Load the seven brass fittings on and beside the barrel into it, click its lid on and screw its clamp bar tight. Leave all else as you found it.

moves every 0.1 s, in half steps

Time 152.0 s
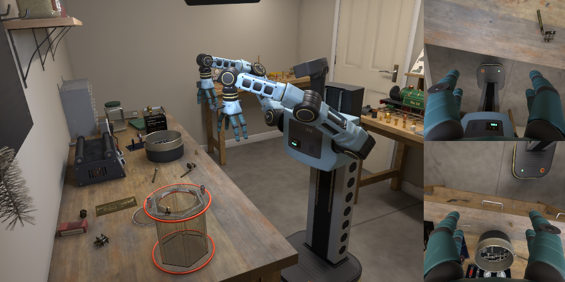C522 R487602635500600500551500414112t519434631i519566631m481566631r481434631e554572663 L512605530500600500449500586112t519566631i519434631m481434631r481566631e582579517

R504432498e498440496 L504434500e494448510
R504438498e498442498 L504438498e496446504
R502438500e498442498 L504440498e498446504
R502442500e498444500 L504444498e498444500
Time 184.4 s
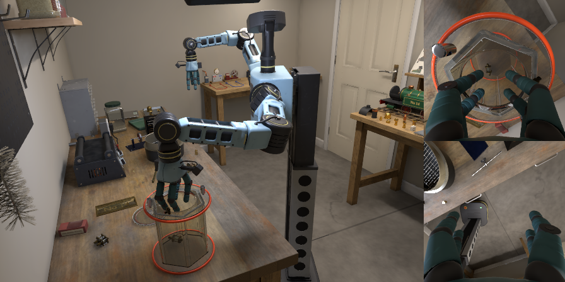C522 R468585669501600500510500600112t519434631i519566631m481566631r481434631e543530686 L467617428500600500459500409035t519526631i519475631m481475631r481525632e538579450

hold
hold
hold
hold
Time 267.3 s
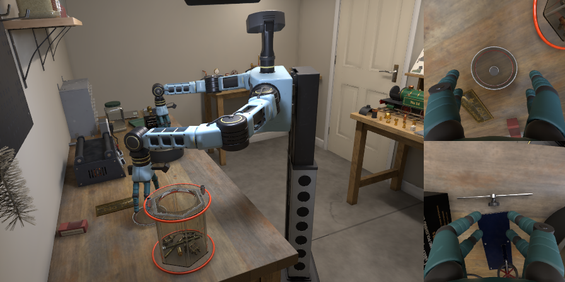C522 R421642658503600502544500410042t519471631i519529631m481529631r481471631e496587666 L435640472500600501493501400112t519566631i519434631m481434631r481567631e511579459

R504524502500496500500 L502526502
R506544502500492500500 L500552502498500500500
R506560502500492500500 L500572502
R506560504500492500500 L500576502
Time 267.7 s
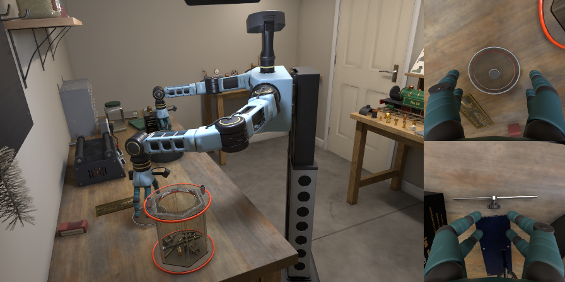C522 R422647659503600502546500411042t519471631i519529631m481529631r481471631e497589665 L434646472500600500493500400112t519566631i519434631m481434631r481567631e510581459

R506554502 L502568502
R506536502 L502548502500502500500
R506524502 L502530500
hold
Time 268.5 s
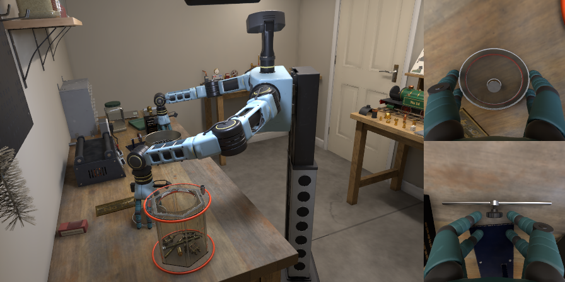C522 R422655659503600502548500412037t519474631i519527631m481527631r481473631e497592664 L434657472500600500492500400112t519564631i519435631m481435631r481564631e508584461

Rt500511500i500488500m500488500r500512500 Lt500491500i500501500m500500501
Rt500511500i500488500m500488500r500512500 Lt500498502i500506503m500507503r500496502
Rt500501499i500497499m500497499r500503499 Lt500495504i500515506m500517506r500491505
Rt500506497i500489495m500493496r500508496 Lt500491504i500525507m500526506r500486506
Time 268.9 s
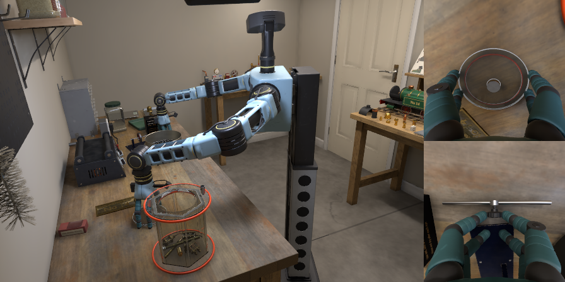C522 R422655659503600502548500412022t519481631i519520632m481516631r481484631e497592664 L434657472500600500492500400111t519563632i519435631m481435631r481562631e508584461

Rt500511495i500480491m500485493r500515493 Li500521505m500521505r500483505
Rt500514495i500478490m500483492r500517492 Li500518504m500519504
Rt500515495i500478491m500486494r500513494 Lm500518504
R504494500m500491496r500509496 L504496500
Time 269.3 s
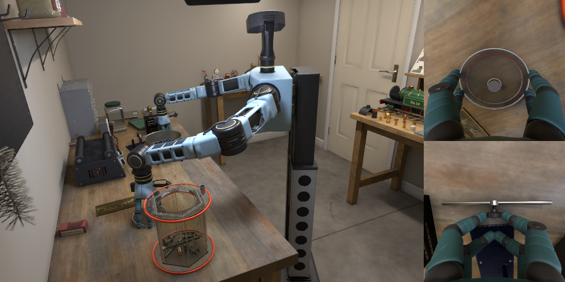C522 R422655659503600502548500412020t519482630i519518631m481506626r481494626e497592664 L434656472500600500492500400110t519563632i519437632m481437632r481563632e508584461

R504486500i500477490 L504488500
R504466500 L502468500
R504448500 L502446502
R504438502 L502436502
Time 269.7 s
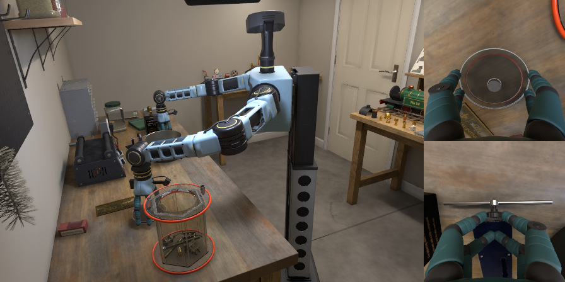C522 R422650659503600502548500412020t519482630i519518631m481506626r481494626e497591665 L434652472500600500492500400110t519563632i519437632m481437632r481563632e509583460

R504442500 L504440502
R504460502 L504458502
R504478500 L502478502
hold
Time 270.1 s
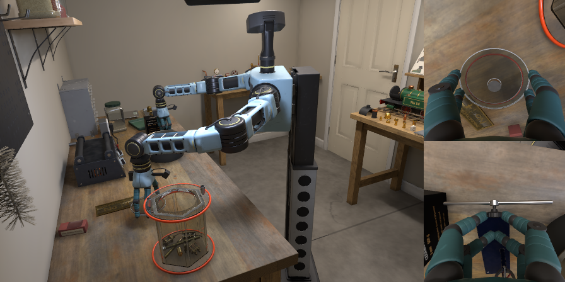C522 R422644659503600502548500412020t519482630i519518631m481506626r481494626e497588666 L434646472500600500492500400110t519563632i519437632m481437632r481563632e510581459

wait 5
R504500502
hold
hold
R508486508 L502490516
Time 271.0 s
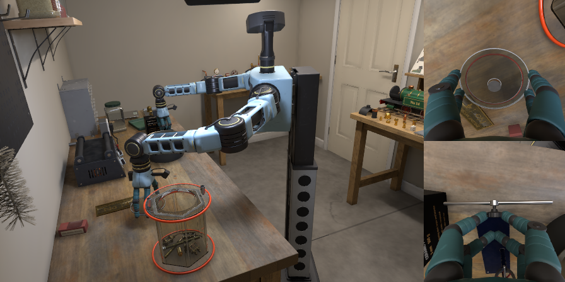C522 R422644659503600502548500412020t519482630i519518631m481506626r481494626e497588667 L434646472500600500492500400110t519563632i519437632m481437632r481563632e510581459

R514470514 L502480534
R522442526500504502500 L501464568
R530416538500506502500 L499450596e474488516
R535394550498508504500 L499438622500502500500e462482524
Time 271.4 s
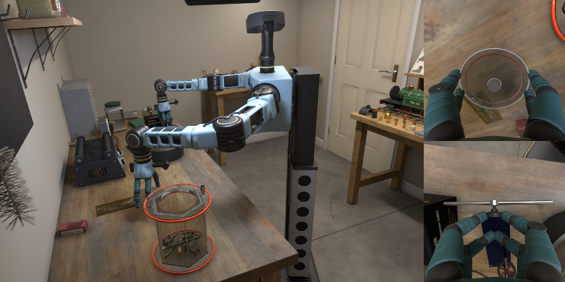C522 R425635663502600502546501411020t519482630i519518631m481506626r481494626e499585671 L434640482500600500492500400110t519563632i519437632m481437632r481563632e508580460

R539382556498508502500 L499432634
R539378556498508502500 L498428640
R537384552498506502500 L498428640500502500500
R532406542498506502500 L496428640
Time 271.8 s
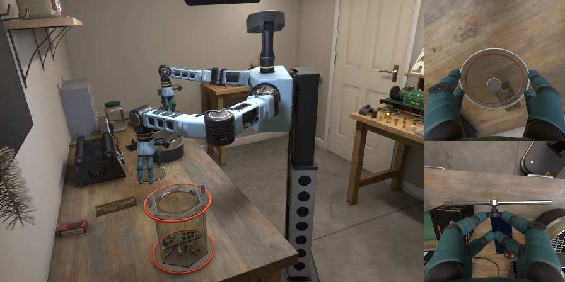C522 R430617672500600501543501410020t519482630i519518631m481506626r481494626e504579679 L433629504500600499491499400110t519563632i519437632m481437632r481563632e501577465

R524434530 L496428640500504500500t499488503i501517504m501517504r501482504
R514462516 L496428642
L496428642
R504492502 L498430642502502500500
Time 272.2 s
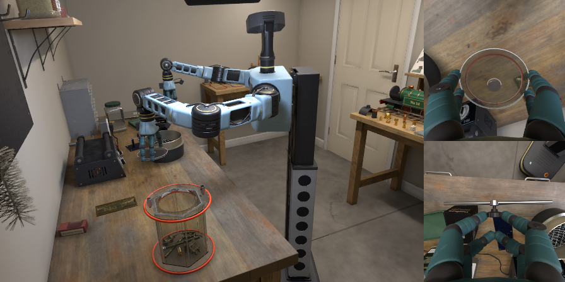C522 R432610674500600500542500409020t519482630i519518631m481506626r481494626e506576682 L432618527500600499489499401109t519563632i519437632m481437632r481563632e491574476

L498428640502502500500
L498428640
L498428640
L498428640502504500500
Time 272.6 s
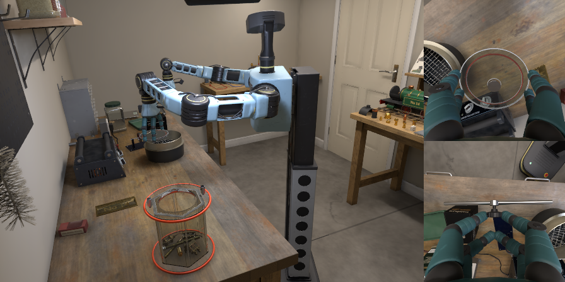C522 R432610675500600500542500409020t519482630i519518631m481506626r481494626e506576682 L431607549500600499489499401109t519563632i519437632m481437632r481563632e482570491

L499430638
L499430634
L499436626500502502500
L501448602t499489503i501518504m501518504r501482504
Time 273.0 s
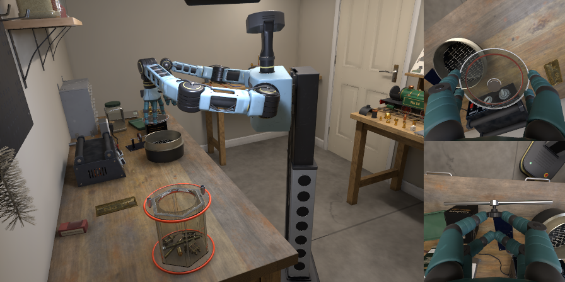C522 R432610675500600500542500409020t519482630i519518631m481506626r481494626e506576682 L430598568501600500487500401109t519563632i519437632m481437632r481563632e478563512

L501462572i501518504m501518504r501482504
L502476540i501518504m501518504r501482504
Li501518504m501517504r501482504
Li501518504m501517504r501482504
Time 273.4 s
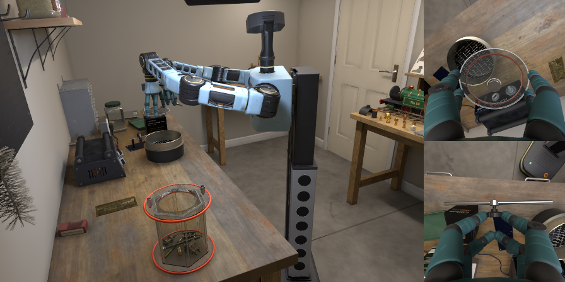C522 R432610675500600500542500409020t519482630i519518631m481506626r481494626e506576682 L430593578500600499487499401110t519563632i519437632m481437632r481563632e478560522

Li501518504m501517504r501482504
Li501518504m501517504r501482504
Li501518504m501517504r501482504
Li501518504m501517504r501482504
Li501518504m501517504r501482504
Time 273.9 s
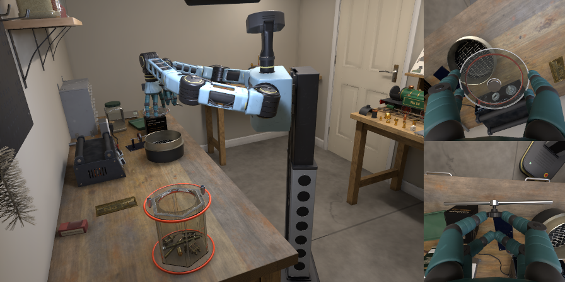C522 R432610675500600500542500409020t519482630i519518631m481506626r481494626e506576682 L430593578500600499487499401110t519563632i519437632m481437632r481563632e478560522

R502496494 L504500492t499488503i501518504m501517504r501482504
Li501518504m501517504r501482504
L504500492i501518504m501517504r501482504
Li501518504m501517504r501482504
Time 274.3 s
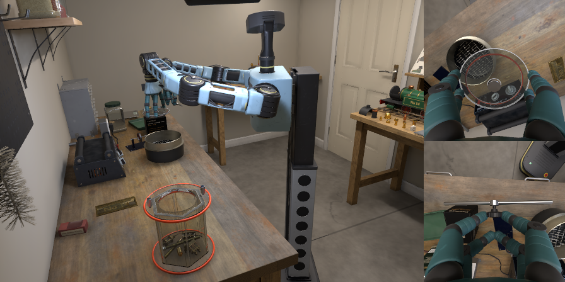C522 R432610674500600500542500409020t519482630i519518631m481506626r481494626e506576682 L430593578500600500487500401110t519563632i519437632m481437632r481563632e478560521

R504498496 Li501518504m501517504r501482504
Li501518504m501517504r501482504
Li501518504m501517504r501482504
Li501518504m501517504r501482504 B499502502
Li501518504m501517504r501482504 B494510509
Li501518504m501517504r501482504 B486522520
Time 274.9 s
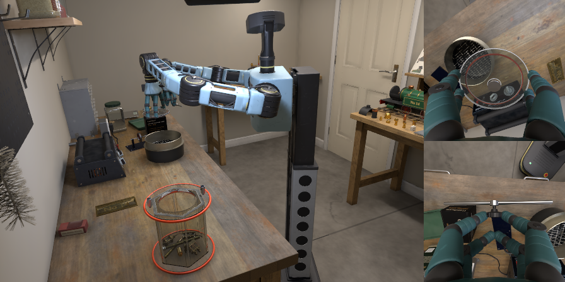C522 R431611671500600499543499410020t519482630i519518631m481506626r481494626e506576680 L431593574500600499488499401110t519563632i519437632m481437632r481563632e479560519

Li501518504m501517504r501482504 B478535531
Li501518504m501517504r501482504 B472544540
Li501518504m501517504r501482504 B468550545
Li501518504m501517504r501482504 B466552547
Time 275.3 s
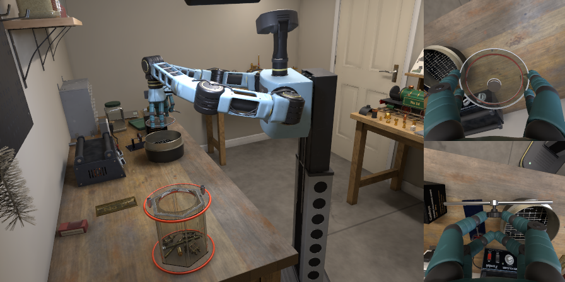C522 R432610633500600500553500415020t519482630i519518631m481506626r481494626e504576655 L443593537500600500500500400110t519563632i519437632m481437632r481563632e495560491

Li501518504m501517504r501482504 B468550545
Li501518504m501517504r501482504 B472543539
Li501518504m501517504r501482504 B479533530
Li501518504m501517504r501482504 B487520519
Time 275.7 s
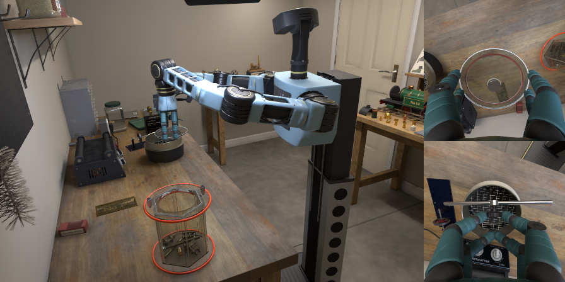C522 R436609601500600501562501421020t519482630i519518631m481506626r481494626e506576628 L457593506500600500510500401110t519563632i519437632m481437632r481563632e514560466

Li501518504m501517504r501482504 B496509509
Li501518504m501517504r501482504 B502510508
Li501518504m501517504r501482504 B506522516
Li501518504m501517504r501482504 B508538527
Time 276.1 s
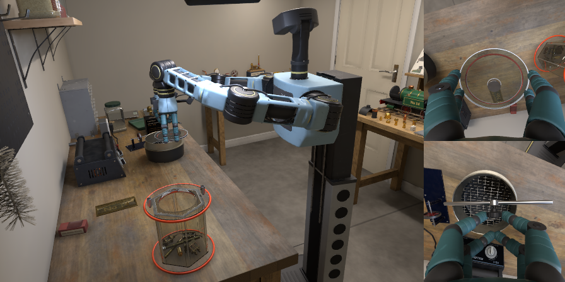C522 R433612593500600499564499423020t519482630i519518631m481506626r481494626e504576619 L457593500500600498514498401110t519563632i519437632m481437632r481563632e518560458

Li501518504m501517504r501482504 B510551536
Li501518504m501517504r501482504 B511559542
Li501518504m501517504r501482504 B512562545
Li501518504m501517504r501482504 B512560543
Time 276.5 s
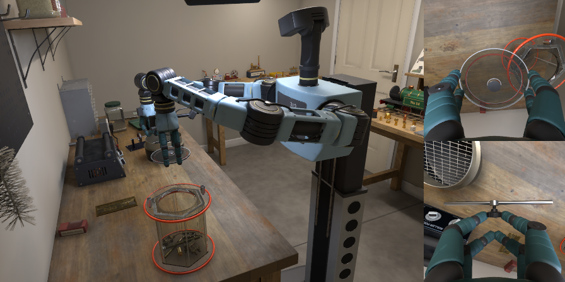C522 R428610545500600501573501432020t519482630i519518631m481506626r481494626e494576586 L463593454500600500526500403110t519563632i519437632m481437632r481563632e527560426

Li501518504m501517504r501482504 B511555539
Li501518504m501517504r501482504 B509545532
Li501518504m501517504r501482504 B506532524
Li501518504m501517504r501482504 B503517513
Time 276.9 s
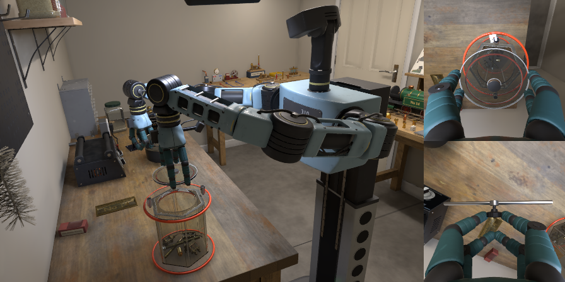C522 R427610514500600501579501438020t519482630i519518631m481506626r481494626e489576557 L469593427500600500534500406110t519563632i519437632m481437632r481563632e537560401

Li501518504m501517504r501482504
Li501518504m501517504r501482504
Li501518504m501517504r501482504
Li501518504m501517504r501482504
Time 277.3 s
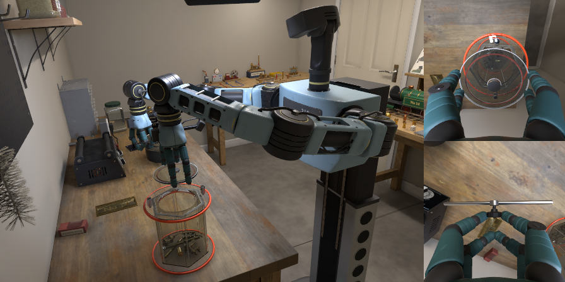C522 R426610516500600500579500438020t519482630i519518631m481506626r481494626e489576555 L469593429500600499534499406110t519563632i519437632m481437632r481563632e537560400

Li501518504m501517504r501482504
Li501518504m501517504r501482504
Li501518504m501517504r501482504
Li501518504m501517504r501482504
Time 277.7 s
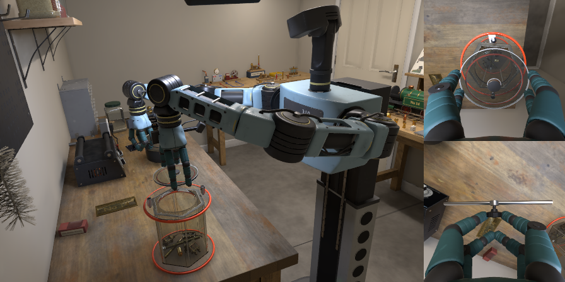C522 R427610514500600500579500438020t519482630i519518631m481506626r481494626e489576555 L469593427500600500534500406110t519563632i519437632m481437632r481563632e537560400

Li501518504m501517504r501482504
Li501518504m501517504r501482504
Li501518504m501517504r501482504
Li501518504m501517504r501482504
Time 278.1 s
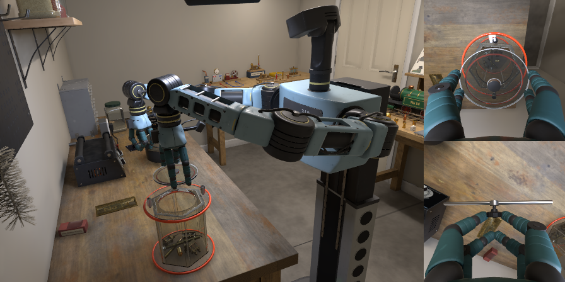C522 R426610515500600500579500438020t519482630i519518631m481506626r481494626e489576555 L469593428500600500534499406110t519563632i519437632m481437632r481563632e537560400

Li501518504m501517504r501482504
R508498498 Li501518504m501516503r501482504
R522504492500502500500 Li501518504m501516503r501482504
R544512480 Li501518504m501517504r501482504
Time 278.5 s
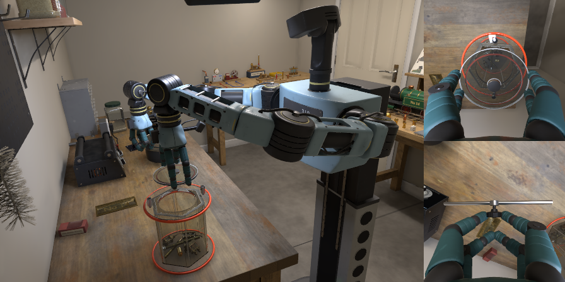C522 R428611514500600500578500438020t519482630i519518631m481506626r481494626e489576556 L469593428500600500534499406110t519562632i519437632m481437631r481563632e537560400

R576526463498506502500 Li501518504m501517504r501482504
R607536447498508502500
R627544437496510502500
R637546433496510502500
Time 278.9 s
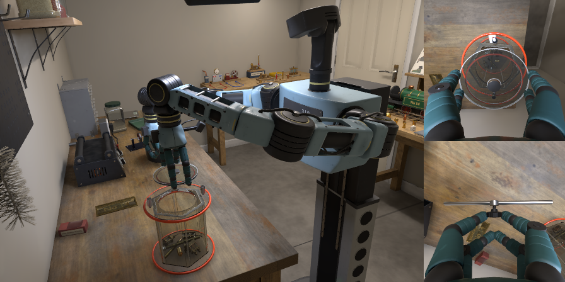C522 R441616507498600499576501435020t519482630i519518631m481506626r481494626e491581563 L469593428500600500534500406110t519562632i519437632m481437631r481563632e537560400

R639548432496510502500
R639550428496510500500
R637550423496510500500
R635552417496508500500
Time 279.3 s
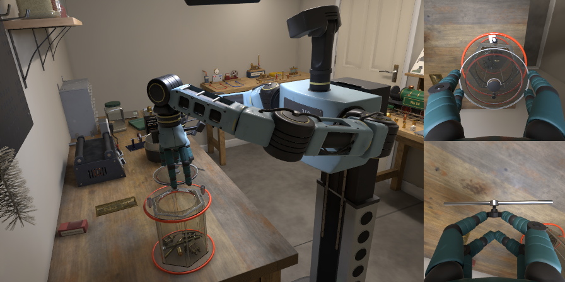C522 R464625495496600498572501431020t519482630i519518631m481506626r481494626e494587566 L469593428500600500534499406110t519562632i519437632m481437631r481563632e537560400

R629552411496508500500
R623554405498508500500
R617554397496508500500
R611554391496508500500
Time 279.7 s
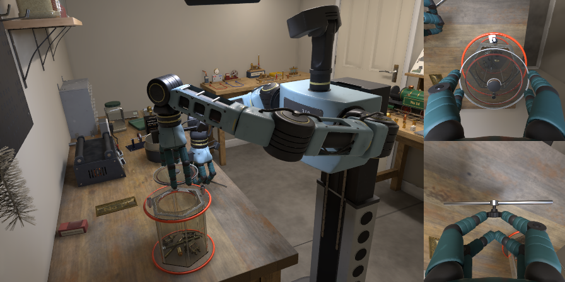C522 R481632482495600497569501428020t519482630i519518631m481506626r481494626e492592558 L469593428500600500534499406110t519562632i519437632m481437631r481563632e537560400

R605554387496508502500
R599554385498508502500
R597554383498508502500
R591552389496508502500
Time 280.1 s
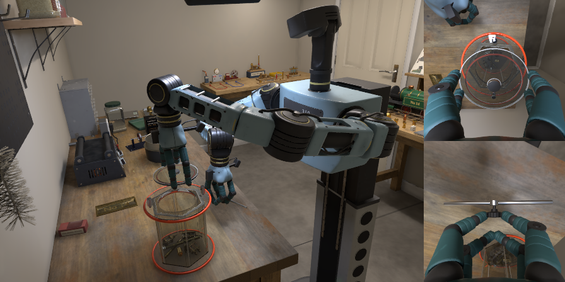C522 R498642462494600496565501424020t519482630i519518631m481506626r481494626e491599541 L469593428500600500534499406110t519562632i519437632m481437631r481563632e537560400

R575542407
R557530431496504502500
R534518460
R516508482498502500500
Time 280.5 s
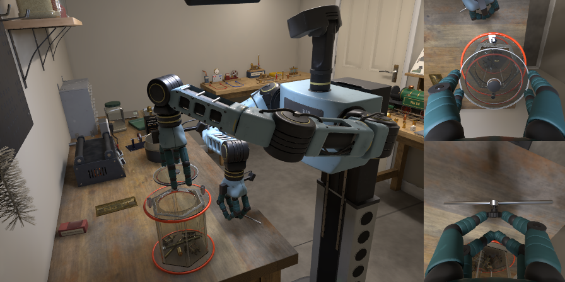C522 R507647451493600495564501423020t519482630i519518631m481506626r481494626e493603527 L469593427500600500534500406110t519562632i519437632m481437631r481563632e537560400

R506502496
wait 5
R500500502
hold
hold
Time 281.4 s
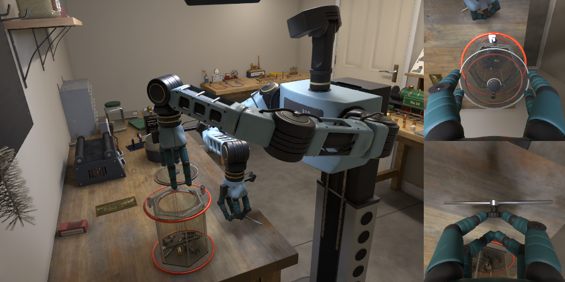C522 R507648450493600495563500423020t519482630i519518631m481506626r481494626e493603527 L469593428500600500534500406110t519562632i519437632m481437631r481563632e537560400

hold
R494488514498496500500 L502510500
R484476530494492498500 L502524500
R467456556488484496500 L498546500
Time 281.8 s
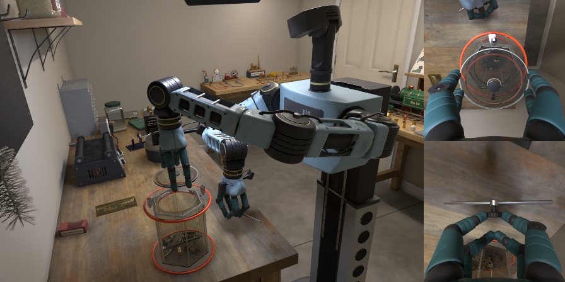C522 R505646453494600493565499424020t519482630i519518631m481506626r481494626e493603529 L469595427500600500534500406110t519562632i519437632m481437631r481563632e537561400

R453440579482478496500 L498564502
R441428597478474496500 L498574502
R433420603474470496500 L500574502
R427412599468464496500 L502560502
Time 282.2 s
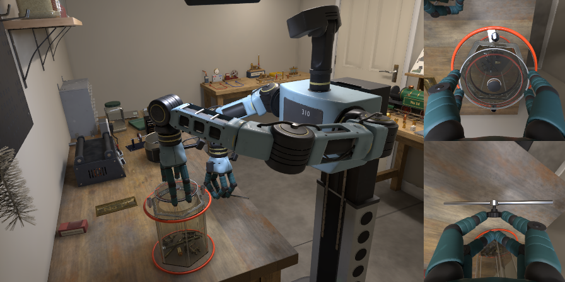C522 R497636465497598482574489433020t519482630i519518631m481506626r481494626e492599549 L468605427500600500534500406110t519562632i519437632m481437631r481563632e537566398

R423408589462458498500 L504546500
R419406575458454502500 L504530500
R417408559454454504500 L504518498
R418412545452454505500
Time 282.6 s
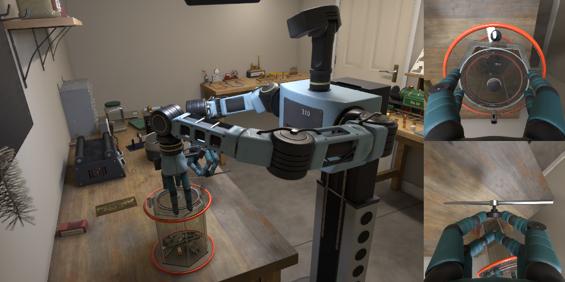C522 R483620478506590458588475460020t519482630i519518631m481506626r481494626e498593571 L468612428500600499534499406110t519562632i519437632m481437631r481563632e537569396

R420414533450454507500 L502504498t499491502i501513503m501513503r501487503
R426420521448454509500 Lt500497501i500504501m500504501r500496501
R432426509448454511500 Lt500501500i500499500m500499500r500501500
R440436493446458513500e498508494
